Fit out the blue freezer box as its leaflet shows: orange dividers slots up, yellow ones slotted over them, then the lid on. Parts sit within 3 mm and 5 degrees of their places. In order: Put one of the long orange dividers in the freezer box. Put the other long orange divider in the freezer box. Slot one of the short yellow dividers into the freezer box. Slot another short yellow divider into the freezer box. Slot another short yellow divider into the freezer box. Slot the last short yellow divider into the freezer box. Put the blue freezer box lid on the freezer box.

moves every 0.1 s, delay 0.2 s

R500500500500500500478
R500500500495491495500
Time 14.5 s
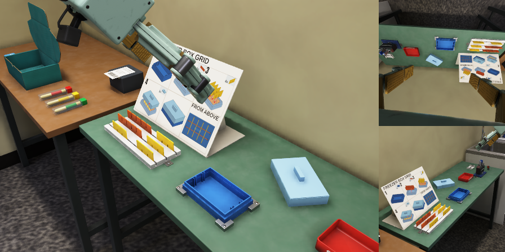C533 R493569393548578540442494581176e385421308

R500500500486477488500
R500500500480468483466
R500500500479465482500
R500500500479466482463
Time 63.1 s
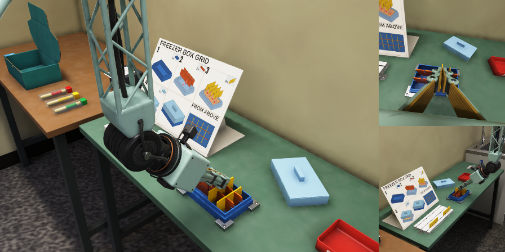C533 R520657420557569545562500422001e465481369

R500505500
hold
hold
hold
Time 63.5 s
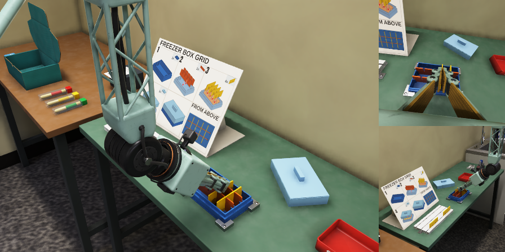C533 R520660420557569545562500422001e466484371

hold
R500502500500500500512
hold
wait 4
R500496500
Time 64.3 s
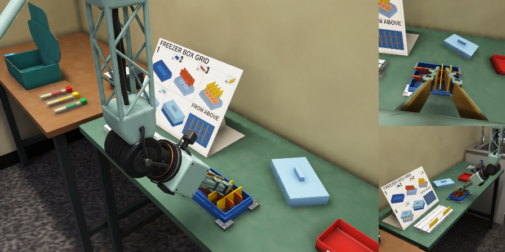C533 R520661420557569545562500422018e467485371

R500490500
R499482501500499500500
R497475503500497500500
R492475506499493500500
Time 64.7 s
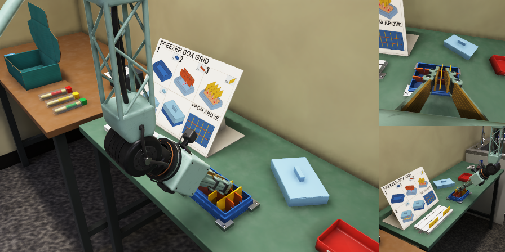C533 R520658420557569545563500422018e465481369

R486481512499489500500
R482490517500485501500
R479494519500482501500
R478496519500480501500
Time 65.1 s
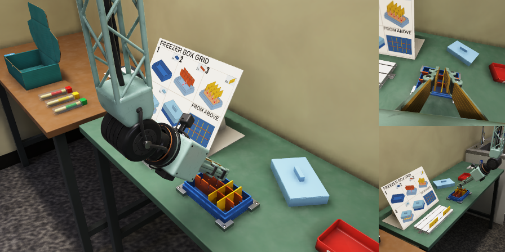C533 R517649423553569550569499428018e463475364

R477497520501479501500
R477498520501479502500
R477498519501479502500
R477497520501479502500
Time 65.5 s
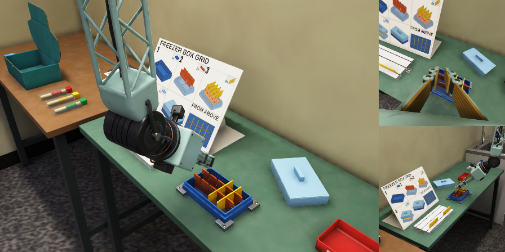C533 R508647431539569561585498447018e464473361

R477497520500479502500
R477498519500479502500
R477499519501479502500
R478502519501479502500
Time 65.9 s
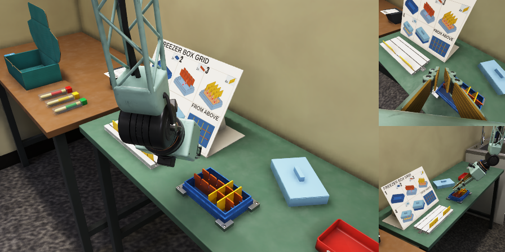C533 R498646439521570568596498473018e467472359

R477504519500479502500
R477506519500479502500
R477507520500479501500
R478507519501479501500
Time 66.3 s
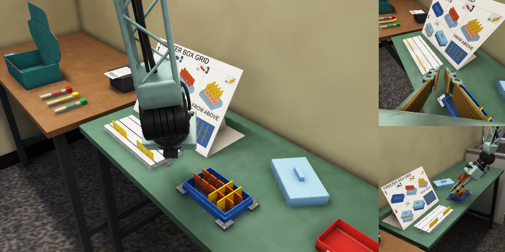C533 R489646447501570571600499500018e470474359

R477506519501479502500
R478507519500479502500
R477507519500480501500
R478506518500481501500
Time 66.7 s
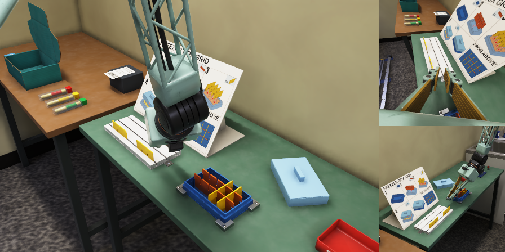C533 R480649456481571568596499529018e473479362

R478507517500481501500
R482506514501484501500
R488504510501489501500
R494502505501494501500
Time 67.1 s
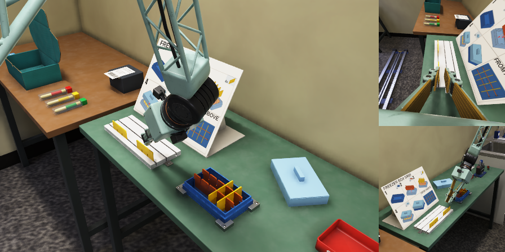C533 R471651464463571559584499554018e474486368

R497501502
hold
hold
R500500500
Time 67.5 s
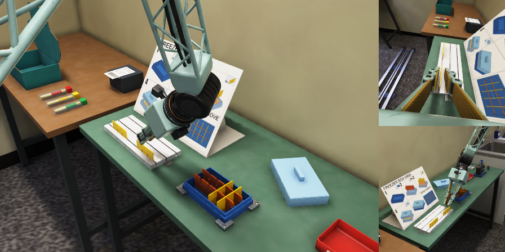C533 R467653466456571555578500563018e475489371

hold
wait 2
R499504501
R498508503500499500500
R496513505
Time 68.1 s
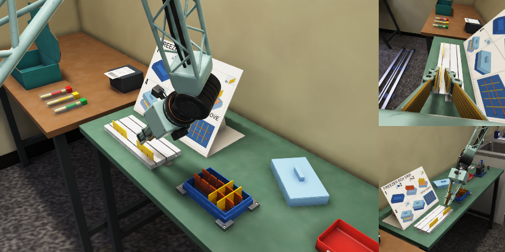C533 R467653467456571556578500562018e475490371

R496515505
R496514504
R497510503
hold
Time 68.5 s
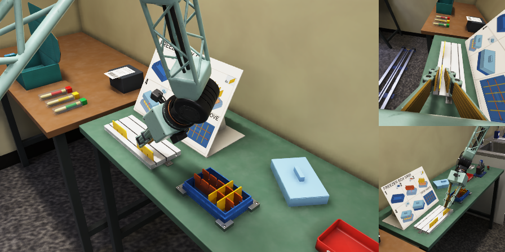C533 R466657468455571555577500563018e475494374

R500501500
hold
R500500500500500500482
hold
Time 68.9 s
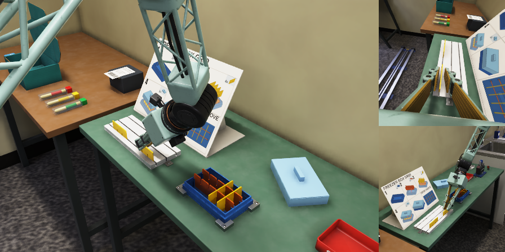C533 R465660469455570555578500563018e475496375

hold
hold
hold
hold
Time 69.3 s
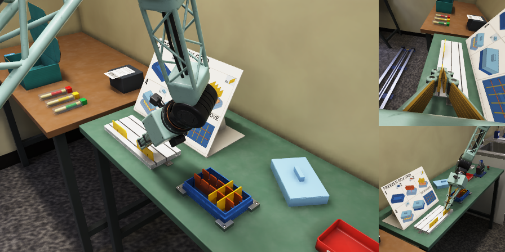C533 R465660469455570555578500563002e475496375

R500499500
R500494500
R500487500
R501477499499501500500
R502470498
